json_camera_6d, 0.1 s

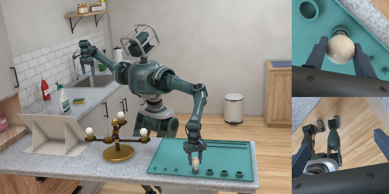R -410 -169 2144, 9 94 32, -69 -17 70, 110. L 262 346 1590, 8 94 32, -97 14 -17, 43. Base. Camera 920, -9 -94 -32
{"right": {"position": [-0.410, -0.169, 2.144], "rotation": [-0.717, 0.280, -0.638, -0.692, -0.172, 0.701], "gripper": 0.110}, "left": {"position": [0.262, 0.346, 1.590], "rotation": [0.208, 0.295, -0.933, -0.975, 0.143, -0.172], "gripper": 0.043}, "base": [0.000, 0.000, 0.000]}

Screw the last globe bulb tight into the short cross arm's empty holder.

{"right": {"position": [-0.411, -0.169, 2.145], "rotation": [-0.717, 0.280, -0.639, -0.692, -0.171, 0.702], "gripper": 0.110}, "left": {"position": [0.238, 0.302, 1.582], "rotation": [0.255, 0.291, -0.922, -0.964, 0.154, -0.218], "gripper": 0.040}, "base": [0.000, 0.000, 0.000]}
